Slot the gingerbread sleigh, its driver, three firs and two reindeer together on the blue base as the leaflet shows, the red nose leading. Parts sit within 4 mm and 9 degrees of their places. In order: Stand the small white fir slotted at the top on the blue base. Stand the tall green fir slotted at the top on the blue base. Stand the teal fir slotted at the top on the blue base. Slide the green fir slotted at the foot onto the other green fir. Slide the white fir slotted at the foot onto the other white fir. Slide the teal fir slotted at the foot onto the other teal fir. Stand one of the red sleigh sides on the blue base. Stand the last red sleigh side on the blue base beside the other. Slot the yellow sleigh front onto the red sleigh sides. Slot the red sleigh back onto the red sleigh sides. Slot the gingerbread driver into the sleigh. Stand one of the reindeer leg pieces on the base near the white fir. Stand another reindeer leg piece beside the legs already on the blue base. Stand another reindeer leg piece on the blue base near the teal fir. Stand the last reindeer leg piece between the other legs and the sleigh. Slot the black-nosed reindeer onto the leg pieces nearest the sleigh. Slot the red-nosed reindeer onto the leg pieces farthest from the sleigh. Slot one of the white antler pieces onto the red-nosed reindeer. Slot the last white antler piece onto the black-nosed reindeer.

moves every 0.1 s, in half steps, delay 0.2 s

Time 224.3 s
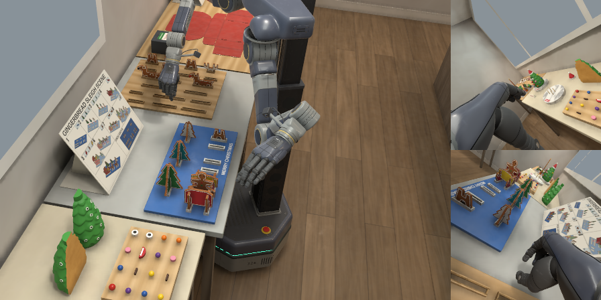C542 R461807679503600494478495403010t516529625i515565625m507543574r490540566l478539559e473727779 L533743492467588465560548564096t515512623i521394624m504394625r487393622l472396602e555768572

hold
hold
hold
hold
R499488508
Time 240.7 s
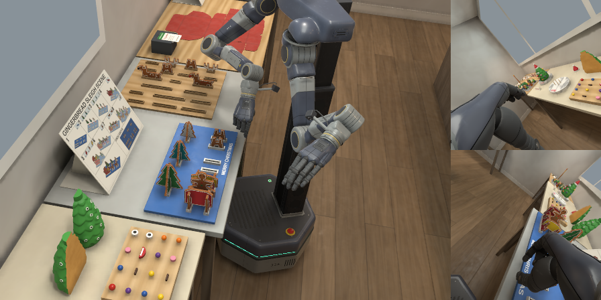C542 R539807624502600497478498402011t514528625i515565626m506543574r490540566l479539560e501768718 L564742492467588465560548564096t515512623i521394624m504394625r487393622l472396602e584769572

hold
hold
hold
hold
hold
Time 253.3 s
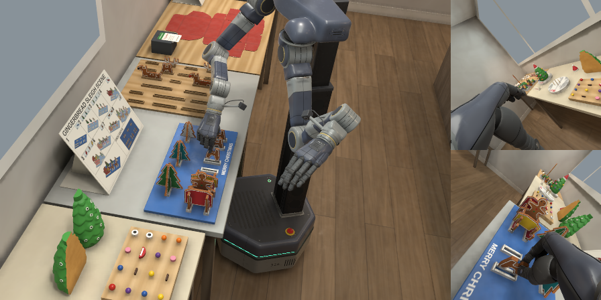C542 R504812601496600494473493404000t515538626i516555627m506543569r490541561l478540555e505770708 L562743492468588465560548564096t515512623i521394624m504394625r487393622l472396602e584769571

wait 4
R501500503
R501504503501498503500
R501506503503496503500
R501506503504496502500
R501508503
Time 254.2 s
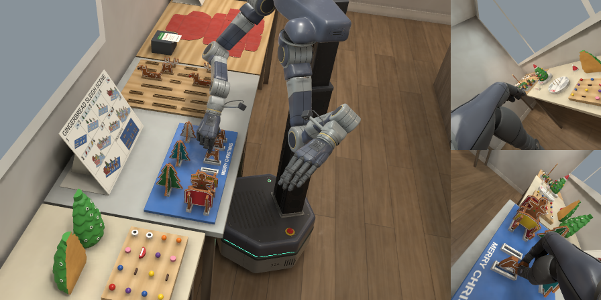C542 R503813602495600495475494403000t515538626i516555627m506543569r490541561l478540555e505770708 L562743492468588465560548564096t515512623i521394624m504394625r487393622l472396602e584769571

R503510503
R506508502
R508504501
R506504502498500495500e496496500
R498508504497500490500
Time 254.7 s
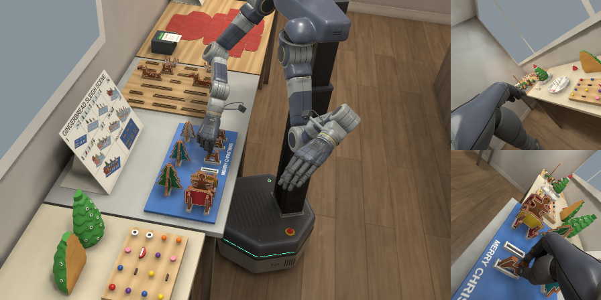C542 R504815602495600496476495403000t515538626i516555627m506543569r490541561l478540555e505770708 L562743492468588465560548564096t515512623i521394624m504394625r487393622l472396602e584769571

R491512505498500488500
R490514504496500488500
R495510502497500490500
hold
R501500503
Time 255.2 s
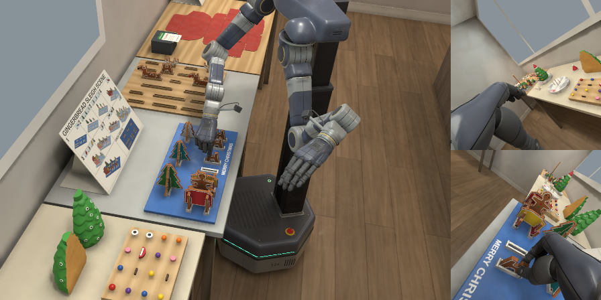C542 R503818602505600494475495403000t515538626i516555627m506543569r490541561l478540555e505770709 L562743492468588465560548564096t515512623i521394624m504394625r487393622l472396602e584769572

hold
Rt502507498i501495498
Rt500502500i500498500
Rt500499500i500501500
Rt500498500i500503501
Rt500498499i499505500
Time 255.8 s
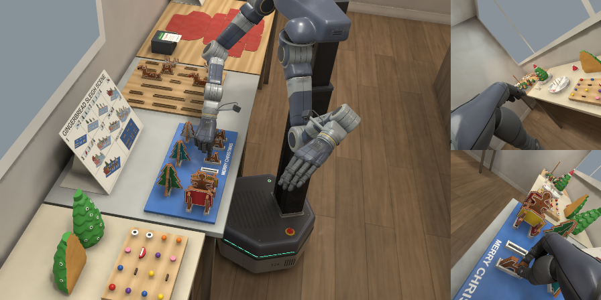C542 R503818602505600494475495403000t515536626i516554626m506543569r490541561l478540555e504770709 L562743492468588465560548564096t515512623i521394624m504394625r487393622l472396602e584769572

Rt500497499i499507500
Rt500491499i498512499m500500503r500500502l500500502
Rt500493499i499511499m500500504l501499503
Rt500496499i499507498m500500504
Ri500502499r500500502l501499502
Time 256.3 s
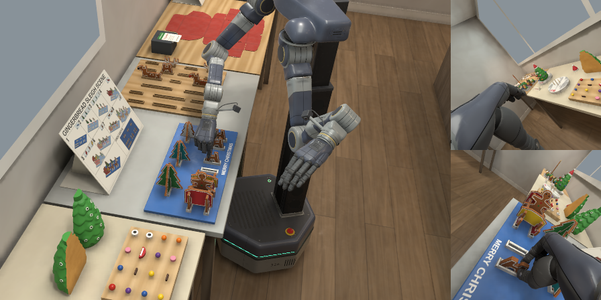C542 R503819602505600494475495403007t515530625i515561627m506543570r490541562l478540556e504770709 L562743491468588465560548564096t515512623i521394624m504394625r487393622l472396602e584769572

R501496503t500501500m500500502r500500502
R500482504r500500502l500500501
R498464510r500500502l500500501
R491446529
R484436550501498503500
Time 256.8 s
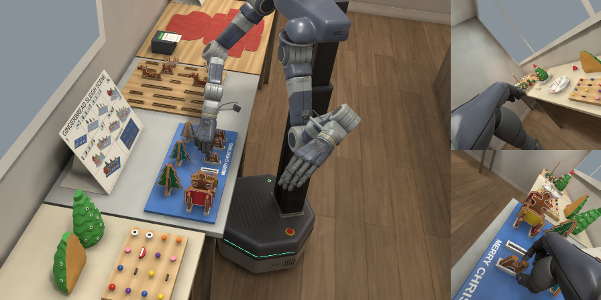C542 R503816602505600494475495403011t515528624i515565625m506543574r490541565l479539559e504770710 L562743491468588465560548564096t515512623i521394624m504394625r487393622l472396602e584769572

R476442575
R469454591e499504571
R466468600503498499500e509504579
R465480602e520508579
R464490604502498501500e530510579
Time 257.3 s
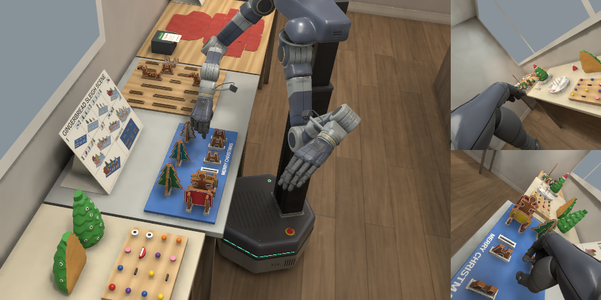C542 R496802620504600494476495403011t515529624i515565626m506543574r490540566l479539560e504771726 L562743492468588465560548564096t515512623i521394624m504394625r487393622l472396602e584769572

R464494604502498501500e536508577
R463496606e540502572
R463500606502498501500
R463502606
R462500605503498499500
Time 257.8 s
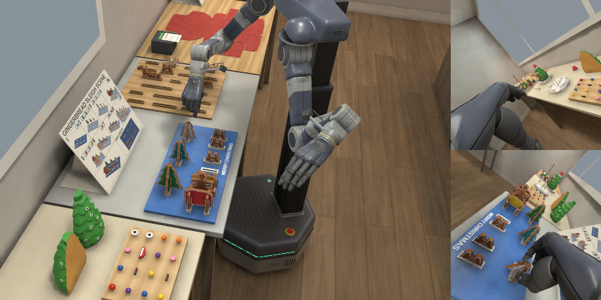C542 R486799648503600495477496403011t515529624i515565626m506543574r490540566l479539560e515773747 L562743492468588465560548564096t515512623i521394624m504394625r487393622l472396602e584768572

R462500605504498500500
R462500605
R464500604502498501500e528482548
R464500604e524480547
R464500604502498501500
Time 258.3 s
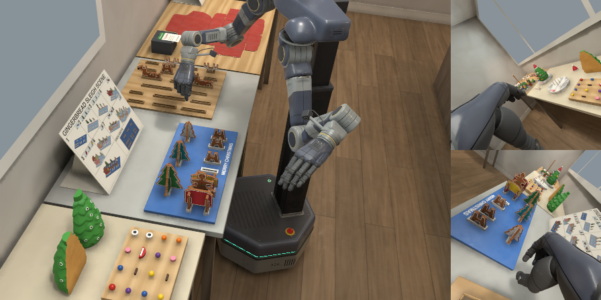C542 R476800676502600497479497402011t515529624i515565626m506543574r490540566l479539560e526770761 L562743492468588465560548564096t515512623i521394624m504394625r487393622l472396602e584769572

R462500603
R462500603502498501500
R464500604
R464500604e503474529
R462500603502498501500e497470529
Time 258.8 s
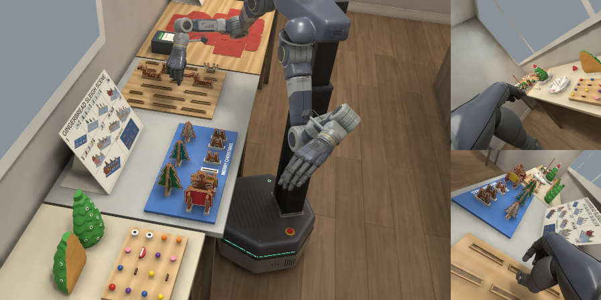C542 R465800704502600498481498402011t515529624i515565626m506543574r490540566l479539560e531766770 L562743492468588465560548564096t515512623i521394624m504394625r487393622l472396602e584769571

R462498603e492472525
R465500602e489472521
R465502602502498501500
R462502603
R463508602
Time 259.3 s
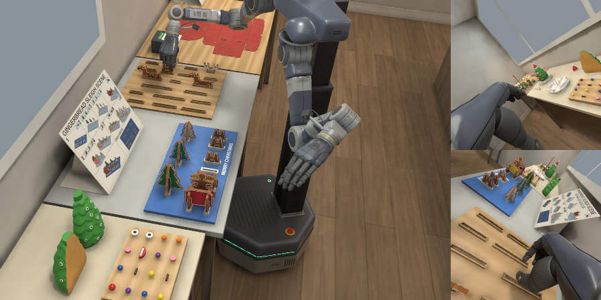C542 R455800732501600498482498402011t515529624i515565626m506543574r490540566l479539560e529758776 L562743492468588465560548564096t515512623i521394624m504394625r487393622l472396602e584768571

R466516600502500501500
R468528590503498503500e467472506
R474538576e465476501
R485540548
R495536522
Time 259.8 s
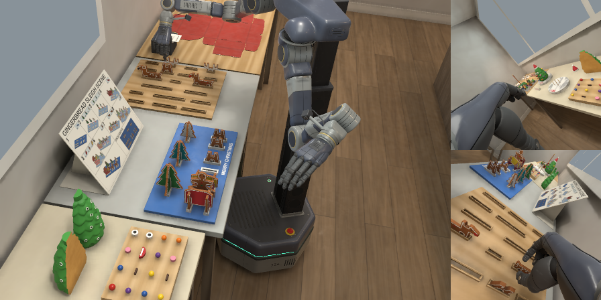C542 R445805758500600499483499401011t515529624i515565626m506543574r490540566l479539560e520751778 L562743492468588465560548564096t515512623i521394624m504394625r487393622l472396602e584769571

R499522508
hold
hold
hold
hold
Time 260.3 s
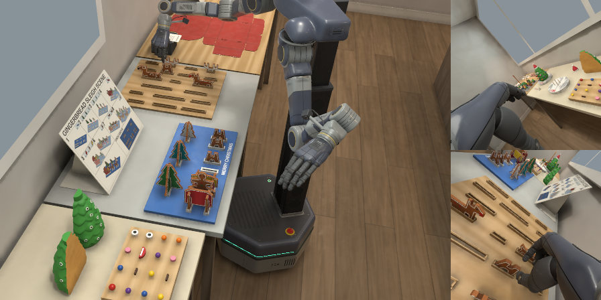C542 R443811763500600500483500401011t515529624i515565626m506543574r490540566l479539560e518751777 L562743492468588465560548564096t515512623i521394624m504394625r487393622l472396602e584769571

hold
R503500499
R503500497
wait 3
R502516501
R502530501
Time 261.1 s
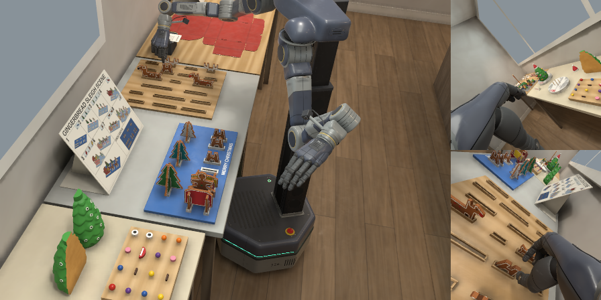C542 R444811763500600500483500401011t515529624i515565626m506543574r490540566l479539560e518751777 L562743492468588465560548564096t515512623i521394624m504394625r487393622l472396602e584769571

R502536501
R502534501
R502522501
hold
hold
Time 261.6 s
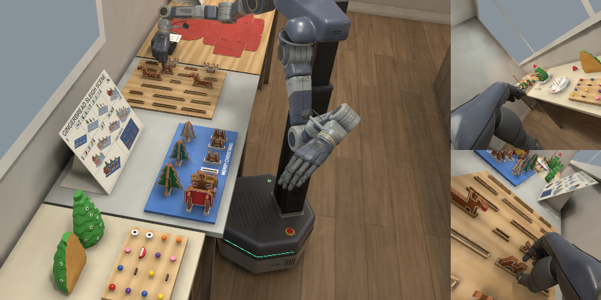C542 R444819763500600500483500401011t515529624i515565626m506543574r490540566l479539560e517754774 L562743492468588465560548564096t515512623i521394624m504394625r487393622l472396602e584769571

Rt500504500i500496500
Rt500505500i500495500
Rt500505500i500494500
Rt500505500i501494500
Rt500505500i501494500
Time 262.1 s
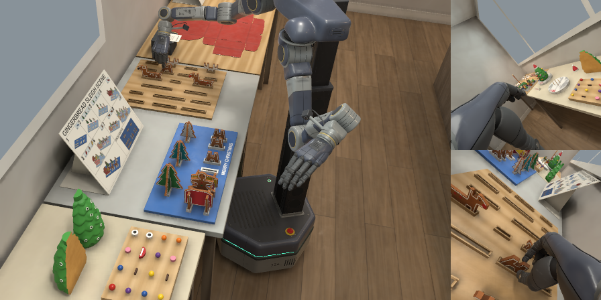C542 R444819763500600500483500401004t515533624i515561626m506543574r490540566l479539560e517754774 L562743492468588465560548564096t515512623i521394624m504394625r487393622l472396602e584769571

Rt500505500i501494500
Rt500505500i501494500
Rt500502499i500497499
R502498501t500504498i500495498m500500498r500500498l500500498
R502490501i500495497m500500497r500500497
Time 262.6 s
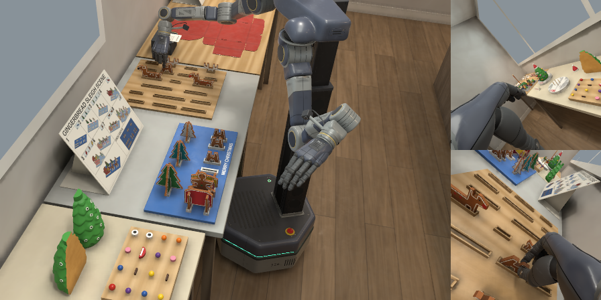C542 R444819763500600500483500401000t515537625i516556627m506543574r490540566l479539560e517754774 L562743492468588465560548564096t515512623i521394624m504394625r487393622l472396602e584769571

R502478501i501498498m500500497l500500497
R502462501m500500497r500500497
R502452501e504482517
R502452501t501506499i500498499m500500497r500501498l500501498
R502462501
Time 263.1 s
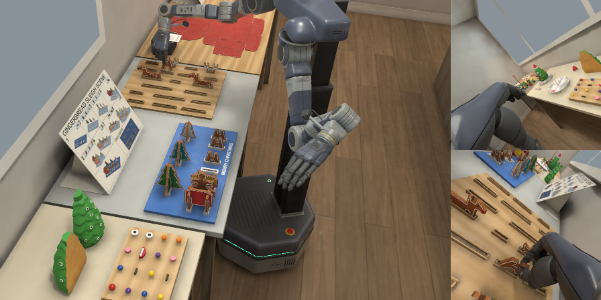C542 R444812763500600500483500401000t515536624i517555625m506544570r490540562l478539557e518752776 L562742492468588465560548564096t515512623i521394624m504394625r487393622l472396602e584768571

R502478501
Rt501503499i501495498
hold
hold
R503484497
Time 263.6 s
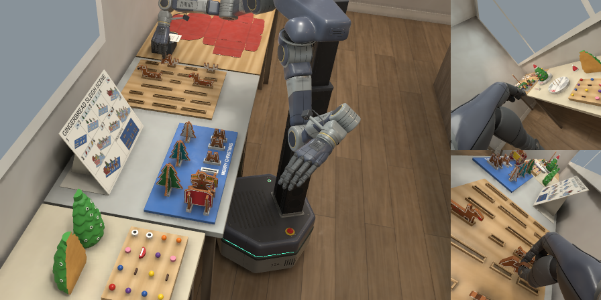C542 R444807763500600500483500401000t515537624i516555625m506544568r490541561l478540555e519750778 L562743492468588465560548564096t515512623i521394624m504394625r487393622l472396602e584768572

R506466491
R510448476
R517440453
R526446431e525506508
R533458414500502500500e526512504
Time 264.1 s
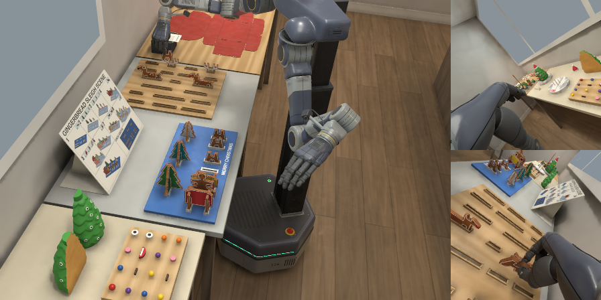C542 R445797757499600500483500401000t515537624i517555625m506544568r490541561l478540555e522750780 L562742492468588465560548564096t515512623i521394624m504394625r487393622l472396602e584768572

R535470404e523520496
R534480401499502502500e515524489
R534490400e510524487
R536494400e506522485
R536496400499500502500e500522483
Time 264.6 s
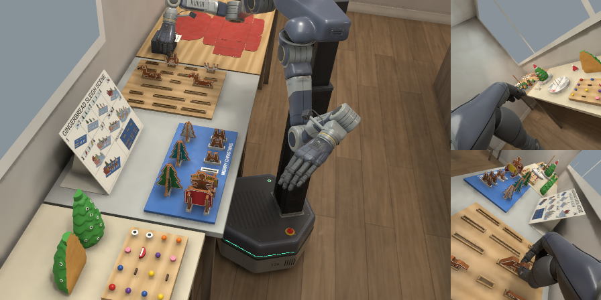C542 R455790729499600501482500402000t515537624i517555625m506544568r490541561l478540555e527755778 L562743492468588465560548564096t515512623i521394624m504394625r487393622l472396602e584769571

R536498400e495522481
R536500400499502502500e487520478
R534500400e482516475
R534500400
R536500400
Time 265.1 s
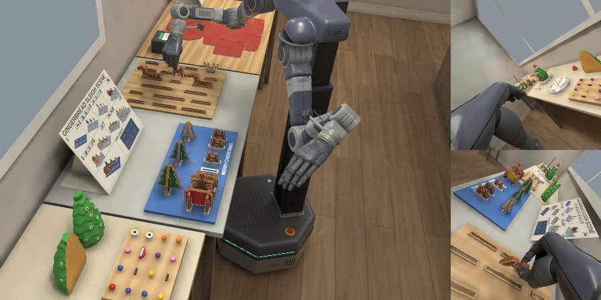C542 R463789704497600501481501402000t515537624i517555625m506544568r490541561l478540555e525760773 L562743492468588465560548564096t515512623i521394624m504394625r487393622l472396602e584769571

R535498402499502502500
R535498402
R535500402e452504459
R536500400499500502500
R535498402501502503500
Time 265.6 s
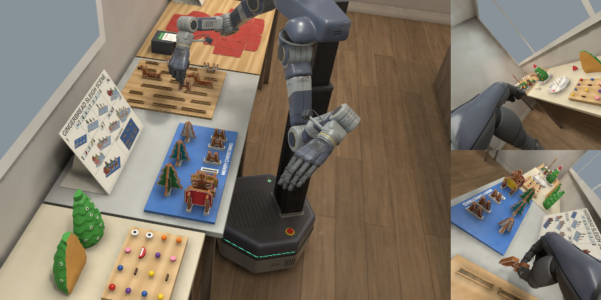C542 R473789673497600501480501402000t515537624i517555625m506544568r490541561l478540555e515763763 L562743492468588465560548564096t515512623i521394624m504394625r487393622l472396602e584769572

R535498402
R535498402
R536498400
R535500402499502502500e456492422
R535500402498502504500e460488417
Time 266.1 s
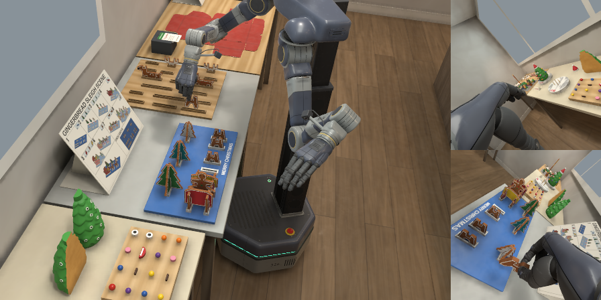C542 R482789648496600502479502402000t515537624i517555625m506544568r490541561l478540555e501764745 L562743491468588465560548564096t515512623i521394624m504394625r487393622l472396602e584769571

R535500402e466488413
R535502402e473486407
R535506402t502504499i500497499e482484406
R535508402499502502500e491484406
R535516404e499484407
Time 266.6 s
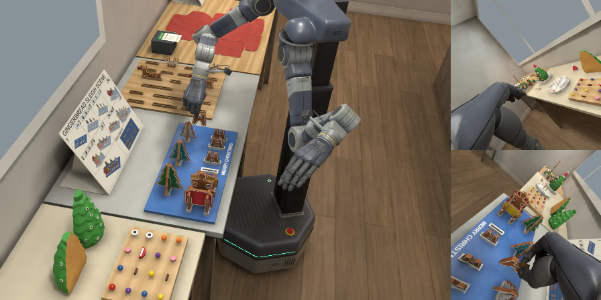C542 R492791618495600503478502402000t516537624i516555625m506544568r490541561l478540555e492759720 L562743491468588465560548564096t515512623i521394624m504394625r487393622l472396602e584769572

R534524406e506484410
R532536411e517488416
R529550419498502504500e525494424
R524564436e529502440
R517570457e527508459
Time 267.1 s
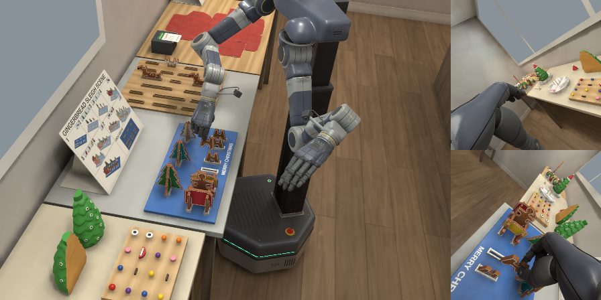C542 R499799595494600503477502403000t516537624i516556625m506544568r490541561l478540555e495756696 L562743491468588465560548564096t515512623i521394624m504394625r487393622l472396602e584769572

R508558480
R502542494
R499522502
hold
R500500504t500504499
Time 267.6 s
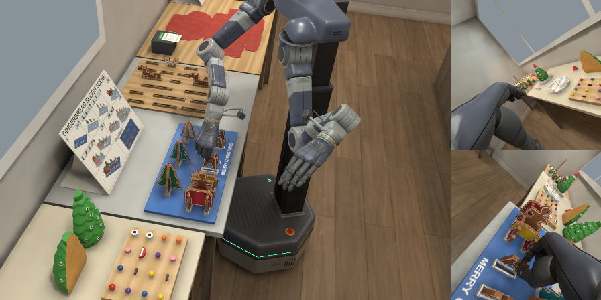C542 R502812588493600503477501403000t516537624i516556625m506544568r490541561l478540555e500758690 L562743492468588465560548564096t515512623i521394624m504394625r487393622l472396602e584769572

hold
hold
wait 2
R500498504
hold
R501498503
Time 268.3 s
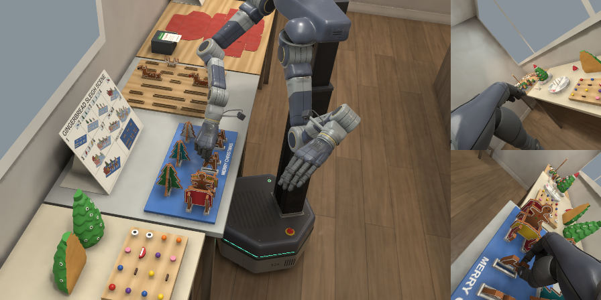C542 R502812588493600503477501403000t516537624i516556625m506544568r490541561l478540555e500758691 L562743491468588465560548564096t515512623i521394624m504394625r487393622l472396602e584769572

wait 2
R501500503502496501500
R501502503506492502500
R502504501506490502500
R502504501506490502500
R501508503
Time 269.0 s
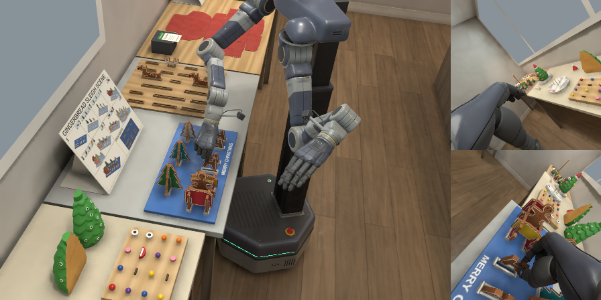C542 R501813588492600505480503402000t516537624i516556625m506544568r490541561l478540555e499757689 L562743492468588465560548564096t515512623i521394624m504394625r487393622l472396602e584769572

R503510503
R507508503
R510504502
R506504502500500496500
R497506501497500490500t499504499
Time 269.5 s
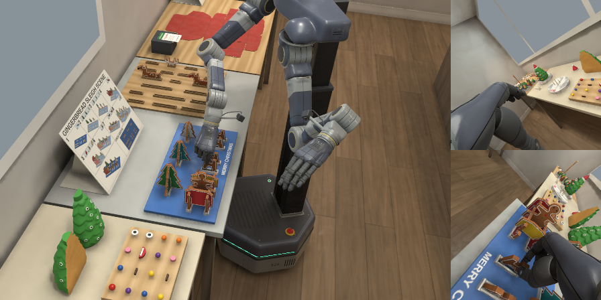C542 R502815588491599507484505401000t516537624i516556625m506544568r490541561l478540555e500757689 L562743492468588465560548564096t515512623i521394624m504394625r487393622l472396602e584769572

R490512503496500488500
R491514505496500488500
R494508504499500491500
R498502504
hold
